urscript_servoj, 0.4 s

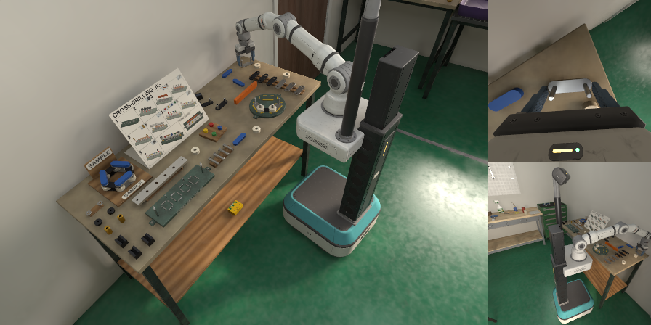R joints 8 70 46 0 64 8, 792 -106 25, 0 0 -100, -29 -96 0, 87. Torso joints 540. Base. Camera -546 1135 1136, 51 -43 -75, -71 -70 -8
servoj([0.1438, 1.2154, 0.8007, -0.0003, 1.1227, 0.1475])
rq_move(53)
set_torso([0.540])
set_base([0.000, 0.000, 0.0000])

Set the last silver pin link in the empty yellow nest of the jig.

servoj([0.1438, 1.2165, 0.7996, -0.0004, 1.1228, 0.1511])
rq_move(108)
set_base([0.000, 0.000, -0.0002])
